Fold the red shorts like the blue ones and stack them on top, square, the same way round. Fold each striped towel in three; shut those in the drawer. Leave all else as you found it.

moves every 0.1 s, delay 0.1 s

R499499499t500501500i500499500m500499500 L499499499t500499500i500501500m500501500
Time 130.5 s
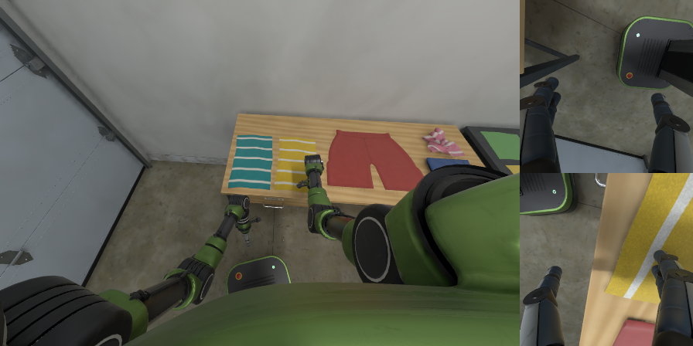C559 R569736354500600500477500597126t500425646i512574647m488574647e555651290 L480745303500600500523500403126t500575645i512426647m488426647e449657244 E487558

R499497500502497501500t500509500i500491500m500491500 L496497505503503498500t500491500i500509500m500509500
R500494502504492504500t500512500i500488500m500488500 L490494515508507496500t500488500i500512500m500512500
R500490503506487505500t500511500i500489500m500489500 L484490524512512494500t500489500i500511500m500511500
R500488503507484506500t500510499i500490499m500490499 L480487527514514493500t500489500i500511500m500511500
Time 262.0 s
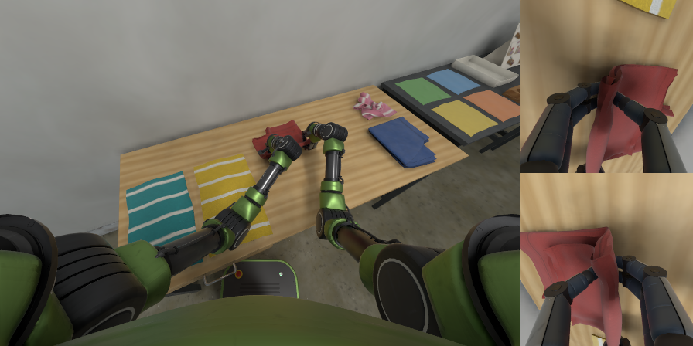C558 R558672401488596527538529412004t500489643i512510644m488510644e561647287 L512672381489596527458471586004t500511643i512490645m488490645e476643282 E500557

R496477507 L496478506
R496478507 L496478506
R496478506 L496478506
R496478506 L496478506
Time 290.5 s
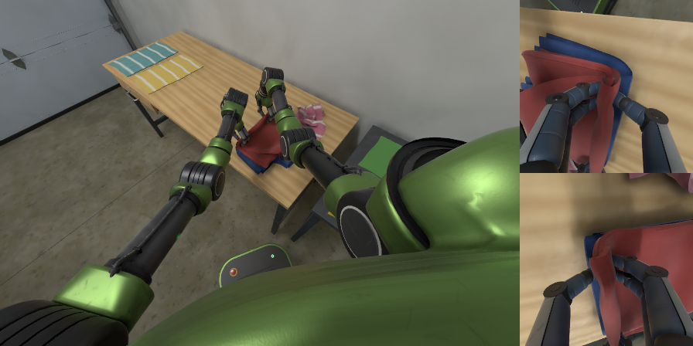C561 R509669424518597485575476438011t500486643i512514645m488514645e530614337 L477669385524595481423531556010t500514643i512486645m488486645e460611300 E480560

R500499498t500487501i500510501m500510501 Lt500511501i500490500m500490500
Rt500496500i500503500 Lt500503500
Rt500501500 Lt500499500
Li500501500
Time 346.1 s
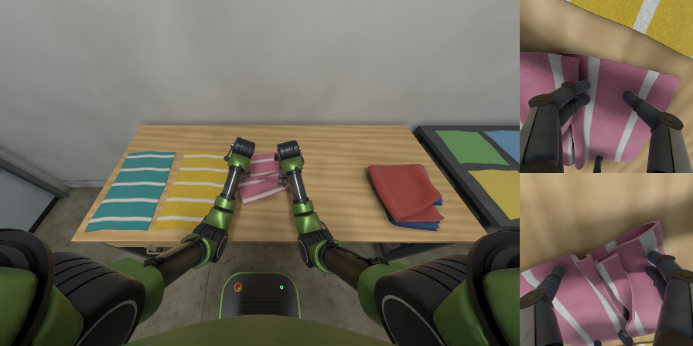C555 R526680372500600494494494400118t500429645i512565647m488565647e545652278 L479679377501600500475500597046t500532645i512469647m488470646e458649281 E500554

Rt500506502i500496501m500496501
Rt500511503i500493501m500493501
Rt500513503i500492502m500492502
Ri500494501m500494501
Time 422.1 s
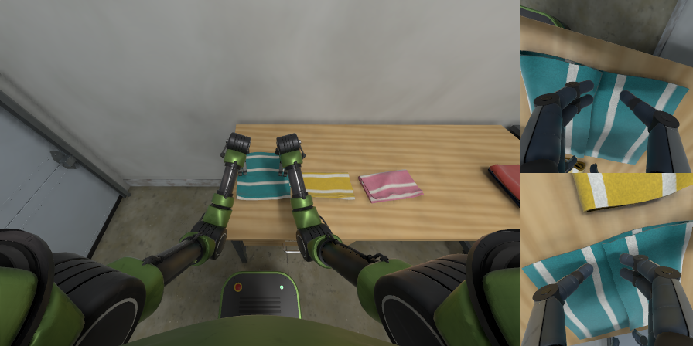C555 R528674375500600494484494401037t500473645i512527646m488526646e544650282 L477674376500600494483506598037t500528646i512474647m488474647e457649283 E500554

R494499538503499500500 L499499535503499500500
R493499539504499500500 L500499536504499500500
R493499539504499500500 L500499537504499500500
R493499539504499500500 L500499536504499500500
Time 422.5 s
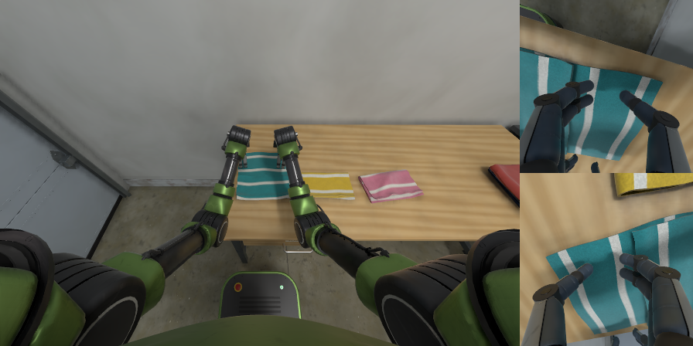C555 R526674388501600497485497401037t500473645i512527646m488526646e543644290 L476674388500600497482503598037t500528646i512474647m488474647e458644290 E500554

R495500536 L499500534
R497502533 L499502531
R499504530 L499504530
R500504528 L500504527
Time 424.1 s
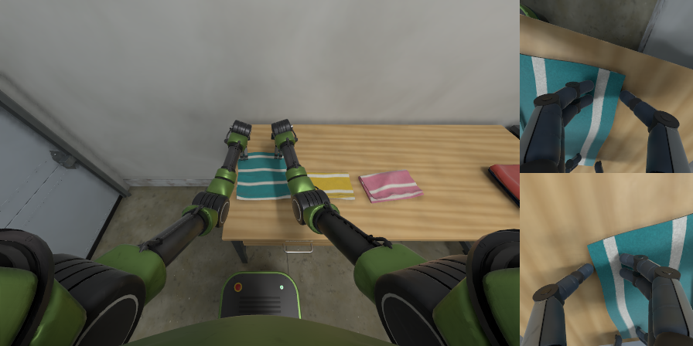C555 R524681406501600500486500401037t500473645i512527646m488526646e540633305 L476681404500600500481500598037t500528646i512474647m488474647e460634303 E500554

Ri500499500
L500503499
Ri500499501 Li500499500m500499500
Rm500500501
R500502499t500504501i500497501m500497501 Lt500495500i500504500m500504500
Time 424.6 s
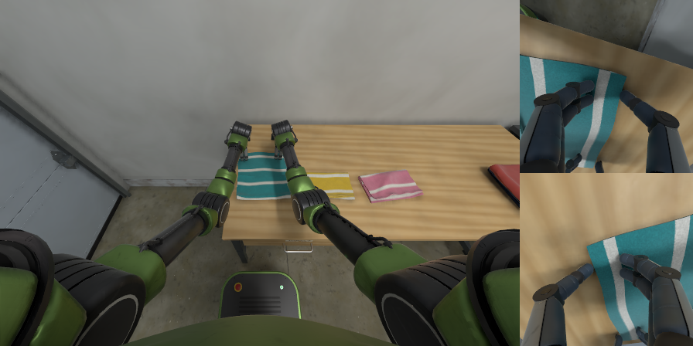C555 R524682407500600500486500401037t500473645i512527646m488526646e540632305 L476682404500600500481500598036t500528646i512475647m488474646e460634303 E500554

R500502497t500504500i500495500m500496500 L500502497t500494498i500504499m500504499
R500502495t500505500m500495500 L501502495t500486495i500511497m500511497
Rt500505498i500495499m500495499 Lt500479492i500517495m500517495
Rt500513495i500490497m500490497
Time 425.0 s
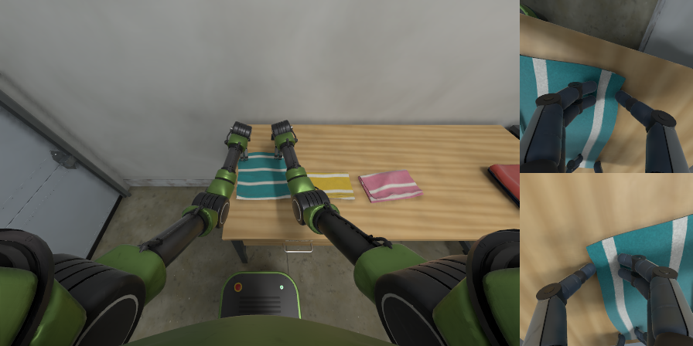C555 R524682406500600500486500401029t500477645i512523646m488523647e540633305 L476682404500600500481500598020t500518643i512481645m488481645e460634303 E500554

R500502498t500518493i500486496m500486496 Lt500491497m500509498
Rt500512496i500490497m500490497 Lt500499502i500503501m500503501
Rt500504500i500495500m500495500 Lt500503503i500500502m500500502
Rt500497502i500500501m500499501 Lt500504503i500498502m500498502
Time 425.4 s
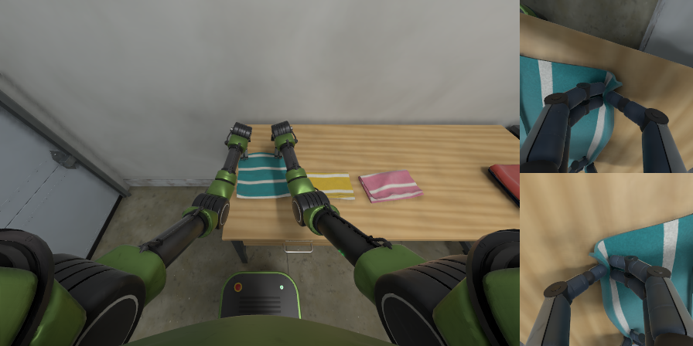C555 R524682405500600500486500401003t500492640i512512643m488512643e541633304 L476682403500600500481500598001t500508641i512490643m488489644e460635302 E500554

Rt500496503i500501502m500501502 Lt500504503
R500500498t500500501i500498500m500498500 L500500497t500503502i500498501m500498501
R500500496i500499500 L500500496t500504502i500496502m500497502
R500501495t500501500i500499500m500499500 L500500495t500505502i500495502m500495502
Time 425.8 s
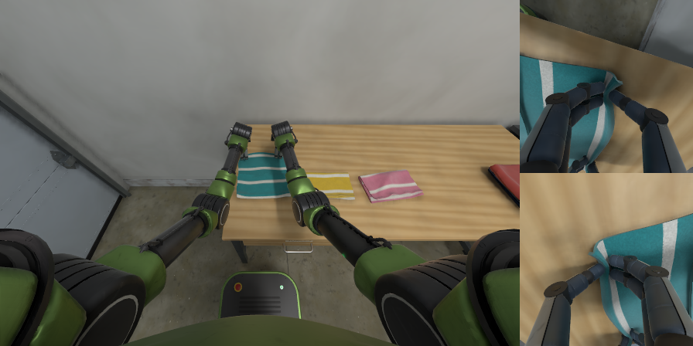C555 R524682405500600500486500401005t500490642i512512644m488511644e540634304 L476682403500600500481500598006t500512644i512490644m488489644e460635302 E500554

Rt500499501i500501501 Li500495502
R500500497t500498502i500502502m500502502 Li500494502m500495502
Rt500497502i500503502m500503502
Li500495502m500496502
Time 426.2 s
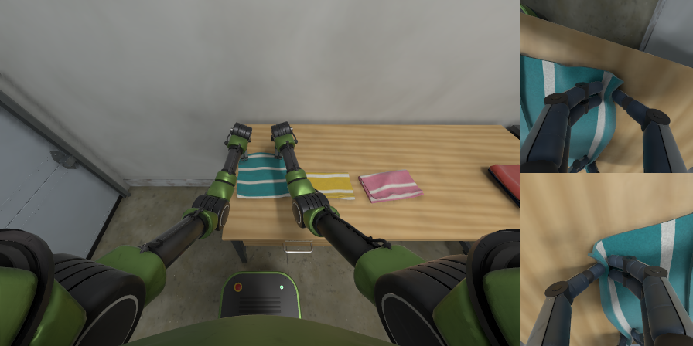C555 R524682405500600500486500401005t500489644i512511645m488511645e541634303 L477682402500600500481500598013t500517645i512486645m488486646e460636301 E500554

Li500495502m500496502
R500501498t500502500i500500501m500500501 Lt500495500i500502501m500502501
R499501497t500508497i500495499m500495499 L501502496t500498499i500499500m500501500
R499501496t500515493i500490496m500490496 L501502495t500490496i500507498m500508497
Rt500515493i500489496m500489496 Lt500482492i500514495m500514495
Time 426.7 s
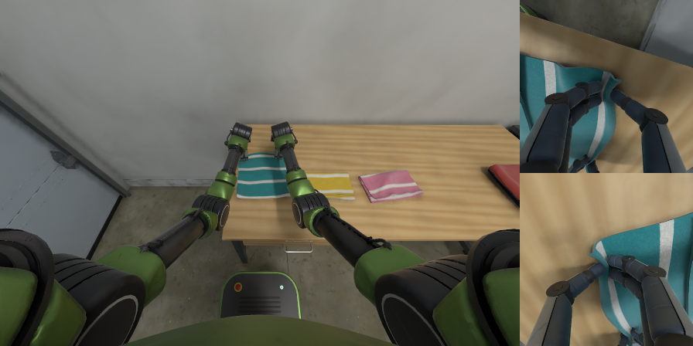C555 R524682404501600500486500401002t500491644i512510645m488509645e541635303 L477682402500600500481500598010t500514645i512487646m488487646e460636301 E500554

Rt500511495i500492497m500492497 Lt500481491i500514495m500514494
Rt500509496i500494498m500494498 Lt500486493i500511496m500511496
Rt500508497 Lt500488494i500509496m500510496
Rt500507497i500496499m500495498 Lt500489495i500508497m500508497
Lt500490495
Rt500513493i500490496m500490496 Lt500484492i500512495m500513495
Rt500517491i500487494m500487494 Lt500483491i500513494m500514494
hold
Ri500488495
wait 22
R501492495503500500500 L500492495503500500500
R501484491505500501500 L500484491505500500500
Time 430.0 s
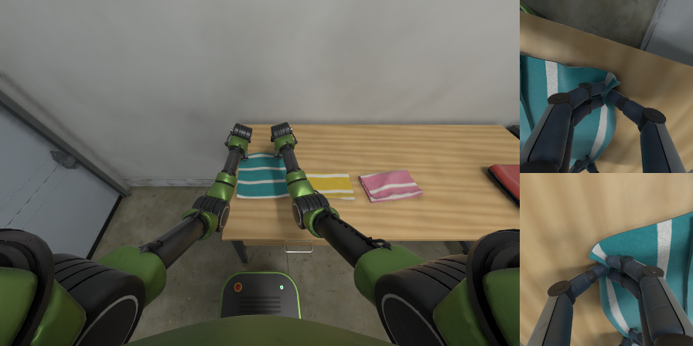C555 R524682404501600500486500401000t500493643i512507644m488507644e540635302 L477682401500600500481500598000t500509643i512491644m488492645e460636300 E500554

R501476488507500501500 L500477488507500500500
R500473486507500500500 L500473486507500500500
R500475484507500500500 L500475484507500500500t500483491
R500478482507500500500 L500478481507500500500
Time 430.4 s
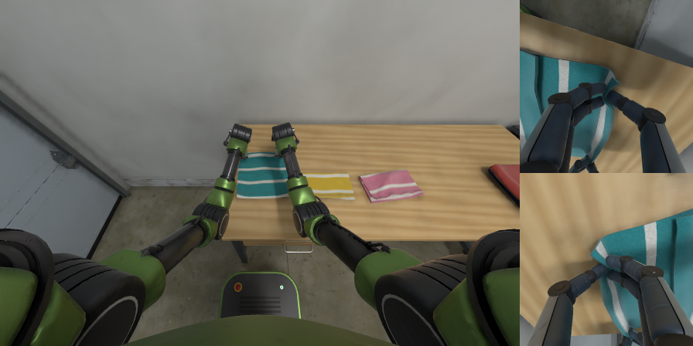C555 R524675400500600507486507401000t500493643i512507644m488507644e541639297 L477675398500600508481493598000t500509643i512492644m488492645e459640295 E500554

R501480480507500500500 L501480480507500500500
R501480479507500500500 L501480478507500500500
R501480478507500500500 L501480477507500500500
R501481478507500500500 L501481477507500500500
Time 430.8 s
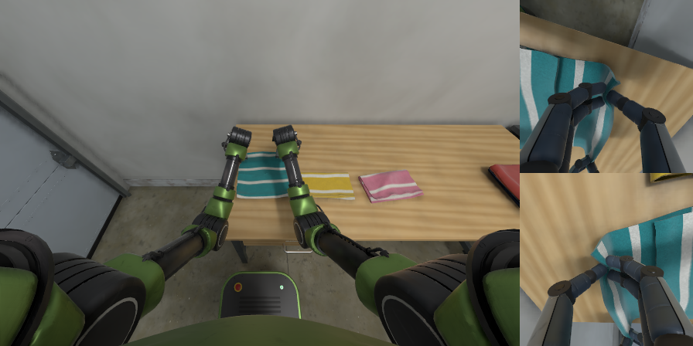C555 R524668394500599516486515402000t500493643i512507644m488507644e542644290 L477668391500599516481485597000t500508643i512492644m488492645e459645288 E500554

R501484476507500500500 L501484475507500500500
R501487474507500500500 L501487473507500500500
R501490472507500500500 L501490471507500500500
R501491471507500500500 L501491470507500500500
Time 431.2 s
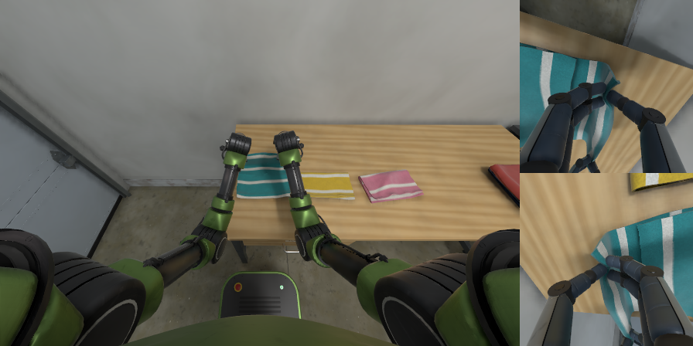C555 R525663387499597524486524404000t500493643i512507644m488507644e543649282 L478663384500597524481476595000t500508643i512492644m488492645e458650280 E500554

R501491471507500500500 L501491470507500500500
R500492471507500500500 L501492470507500500500
R500496472506500500500i500488495 L501497471506500500500
R501502472506500500500 L501502471506500500500
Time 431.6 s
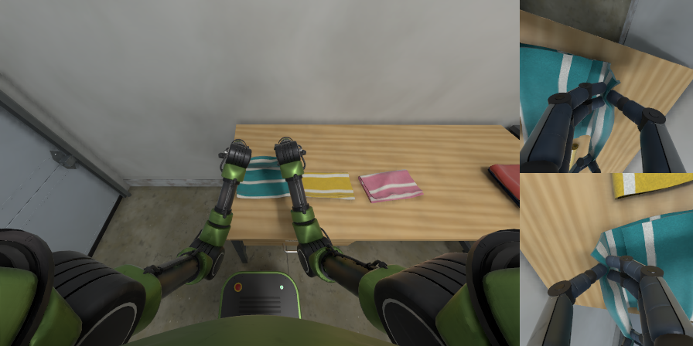C555 R525660378499595532486531406000t500493643i512507644m488507644e545654272 L478660374500595532481469593000t500508643i512492644m488492645e456654270 E500554

R501506472506500500500 L501505471506500500500
R501507471506500500500 L501507471506500500500
R501507471506500500500 L501507471506500500500
R501508471506500500500 L501508471506500500500
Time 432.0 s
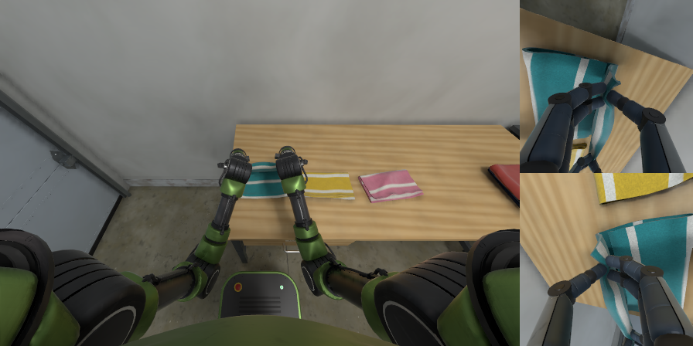C555 R525662369499592538486538409000t500493643i512507644m488507644e548658261 L478662365500592538481462591000t500508643i512492644m488492645e453658259 E500554

R501512472505500500500 L501512472506500500500
R501517473505500500500 L501517473505500500500
R501520474505500500500t500517491 L501520474504500500500
R501522474504500500500 L501522475504500500500
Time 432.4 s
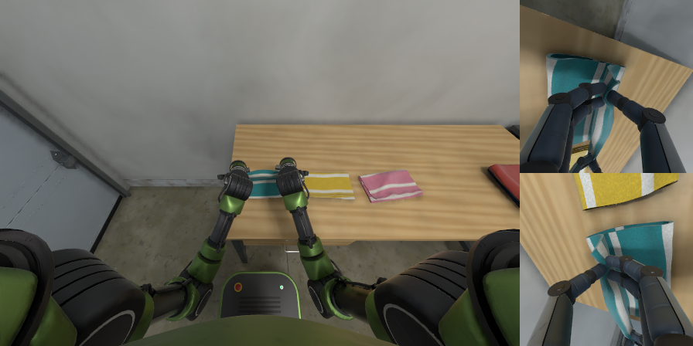C555 R526666360499590544486543411000t500493643i512507644m488507644e552660249 L479666357500590544481457588000t500508643i512492644m488492645e448660247 E500554

R501524476503500500500 L501524476
R501526479 L501526479
R501520486 L500520486
R500512493
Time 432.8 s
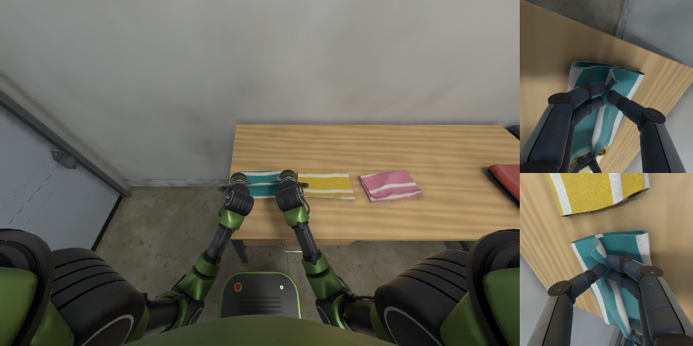C555 R526674353499588547486546413000t500493643i512507644m488507644e556660238 L479674350500588547481454587000t500508643i512492644m488492645e443660238 E500554

hold
R500501499 L500501499
hold
hold
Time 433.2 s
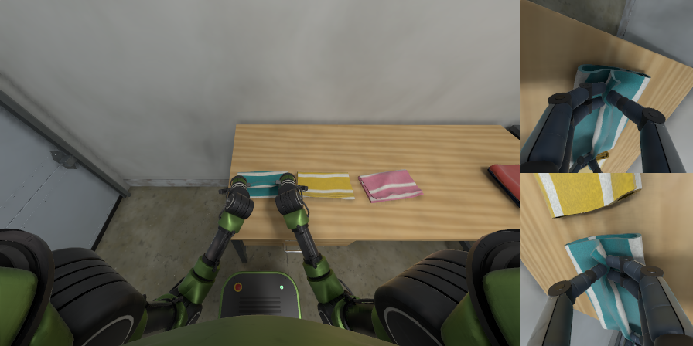C555 R526676352499588547486546413000t500493643i512507644m488507644e557660235 L479676349500588547481454587000t500508643i512492644m488492645e442660235 E500554

hold
hold
hold
hold
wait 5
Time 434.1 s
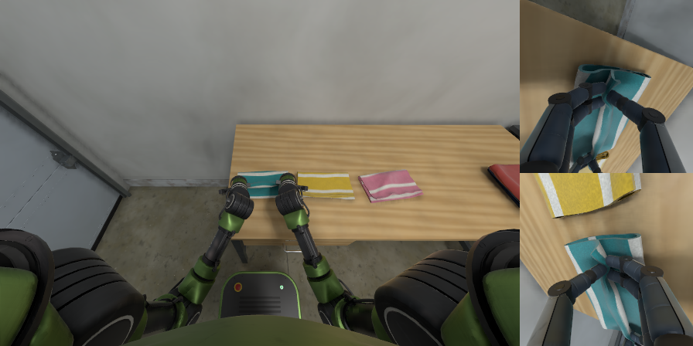C555 R526676352499588547486546412000t500493643i512507644m488507644e557660235 L479676349500588547481454587000t500508643i512492644m488492645e442660235 E500554

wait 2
R499498496494500500500t500516491i500489495 L500498496494500500500i500512495m500513494
R499497493487500500500t500507496i500497498m500497498 L501497492488500500500t500493496i500504498m500504498
R498496490482500500500t500490501i500511502m500511502 L501496490482500500500t500510501i500490501m500490501
R498496489480500500500t500479502i500520502m500520502 L501495490480500500500t500520503i500481502m500481502
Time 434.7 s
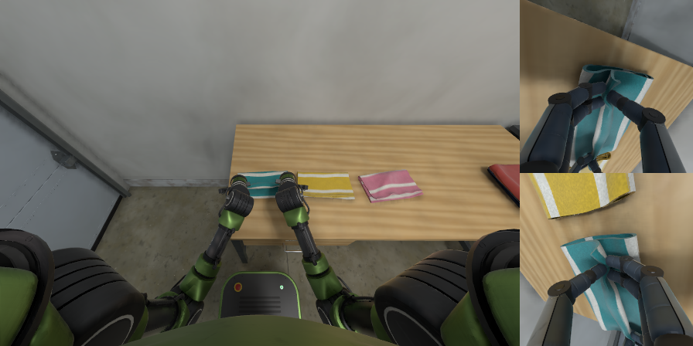C555 R526676351499592540485539409000t500492643i512508644m488507644e557660237 L479676347500592540481461590000t500508643i512491644m488491645e443660237 E500554

R498496488480500500500t500477503i500521502m500521502 L501495489479500500500t500522503i500480502m500480502
R498496489481500500500t500485502i500514501m500514501 L502495489481500500500t500515502i500487502m500487501
R499497492486500500500t500495501i500506501m500506501 L502497492486500500500t500505500
R499498495m500501500 L501498495i500499500
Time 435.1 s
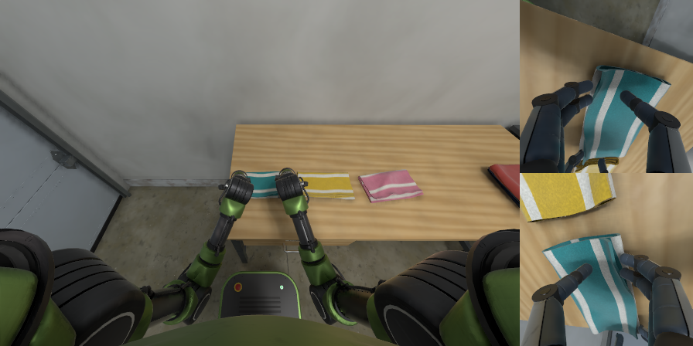C555 R525675347499598519485518403040t500471645i512528646m488528646e553660246 L480675343500598518481482597040t500529646i512472647m488473647e447660245 E500554

hold
Ri500499500
hold
hold
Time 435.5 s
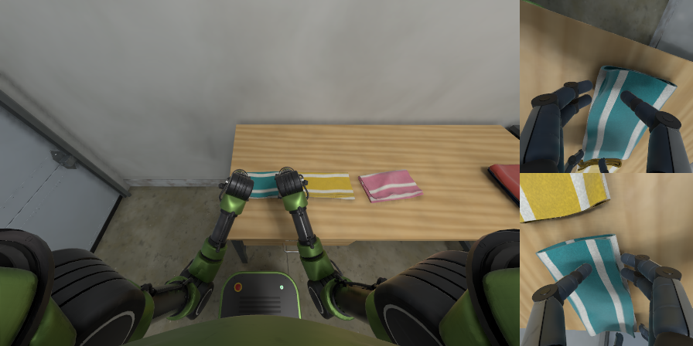C555 R525675346500599514486514402040t500471646i512528647m488528646e552660249 L480675343500599514481486597040t500529645i512472646m488472647e449660248 E500554

R510482495 L490482499
R518468491 L482468499
R518468491 L482468499
hold
